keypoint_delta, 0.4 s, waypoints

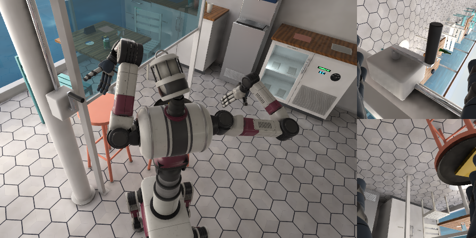R 444 897 1156, -9 94 33, -97 0 -25, 126, tips 0 -75 145, 23 74 147, 0 74 147, -23 74 147. L -362 746 1010, -49 57 -66, -29 -82 -49, 126, tips 0 76 145, 23 -74 147, 0 -74 147, -23 -74 147. Camera 2005, 7 68 73, 99 -10 0

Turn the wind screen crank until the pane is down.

R500500500i500500500m500500500r500500500 L505497508500499500499499500t500500500i500501501m500500500r500500500
